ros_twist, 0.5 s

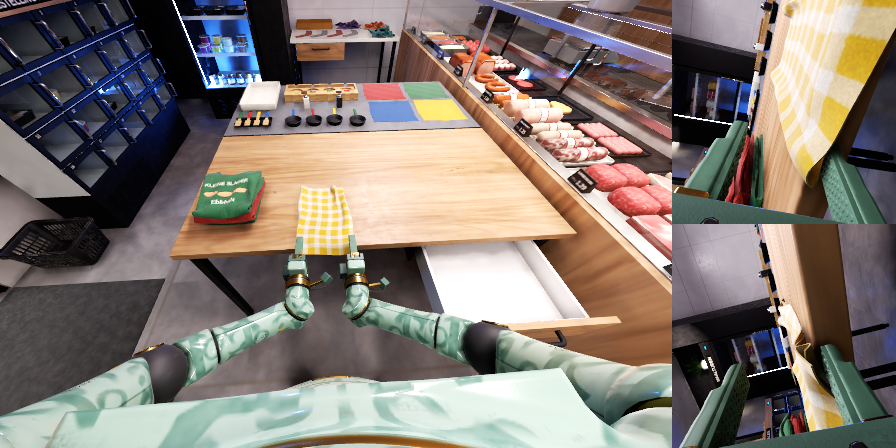R 512 -84 826, 100 -2 -8, -8 0 -100, 56. L 517 79 825, 99 -2 -11, -11 -1 -99, 55. Base. Head -4 52. Camera 119 -5 1438, 62 -4 -78, -7 -100 0

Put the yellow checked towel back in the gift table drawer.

right_twist: {linear: {x: 0.002, y: 0.002, z: -0.009}, angular: {x: 0.00, y: 0.00, z: 0.00}}
right_gripper: {position: 0.028}
left_twist: {linear: {x: 0.000, y: 0.000, z: -0.008}, angular: {x: 0.02, y: -0.01, z: 0.00}}
left_gripper: {position: 0.028}
cmd_vel: {linear: {x: 0.000, y: 0.000}, angular: {z: 0.000}}
head: {pan: 0.00, tilt: 0.00}
